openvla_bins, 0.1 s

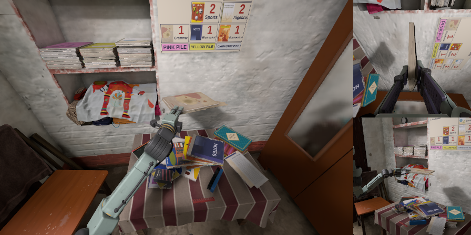R 8 -30 634, 28 -53 80, 1 -83 -56, 16. Base. Head 0 36. Camera 816, 0 -81 -59

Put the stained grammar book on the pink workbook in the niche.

119 116 117 129 116 119 0 128 128 128 128 128
